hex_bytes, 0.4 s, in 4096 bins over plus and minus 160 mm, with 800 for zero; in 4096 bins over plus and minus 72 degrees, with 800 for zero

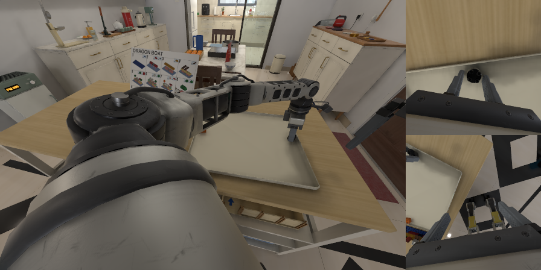R 307 183 113, 0 100 0, 47 0 -88, 110. L 391 418 424, 17 98 -11, -52 -1 -86, 41. Base. Head 62 44. Camera 445, 0 70 71, 100 0 0

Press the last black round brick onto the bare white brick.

8008008008008008000007FD80280A800800800FCE800800800800800
